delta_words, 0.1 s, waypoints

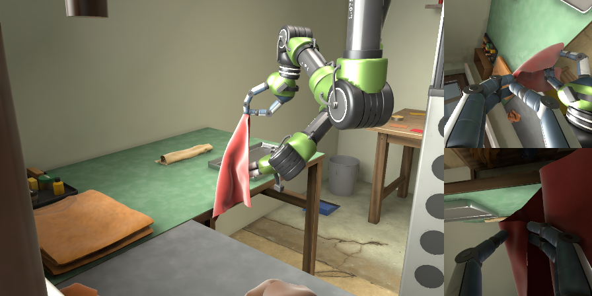R 71 432 1136, -64 42 64, -71 0 -71, 31, tips 0 -25 145, 12 23 146, -12 23 146. L 84 243 1105, -72 69 12, 68 73 -11, 0, tips 0 -5 141, 12 -15 146, -12 -15 145. Base. Camera 534, 0 30 95, 100 1 0

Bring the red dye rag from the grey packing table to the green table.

R left 1 near 3 ccw 1 close 9t500504500i500496500m500495500 L right 0 tipaway 0t500492495i500510496m500508497 B500500500
